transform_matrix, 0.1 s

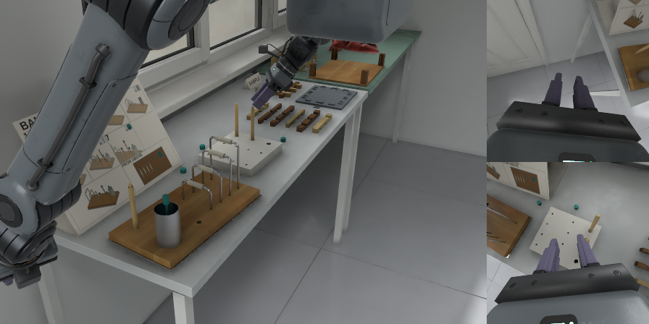R 349 -298 975, 54 33 -77, 52 -85 0, 36. L 340 575 977, 58 -27 -77, -42 -91 0, 25. Base. Camera -256 928 1483, 42 -78 -46, -88 -47 0
right matrix: 0.659 0.525 0.539 0.349 0.405 -0.851 0.334 -0.298 0.634 -0.002 -0.774 0.975; gripper: 0.036
left matrix: 0.695 -0.420 0.584 0.340 -0.323 -0.908 -0.269 0.575 0.643 -0.002 -0.766 0.977; gripper: 0.025
base: 0.000 0.000 0.000

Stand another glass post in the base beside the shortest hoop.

right matrix: 0.676 0.487 0.553 0.342 0.376 -0.873 0.310 -0.340 0.634 -0.002 -0.774 0.966
left matrix: 0.695 -0.420 0.584 0.341 -0.323 -0.908 -0.268 0.575 0.643 -0.002 -0.766 0.978; gripper: 0.026
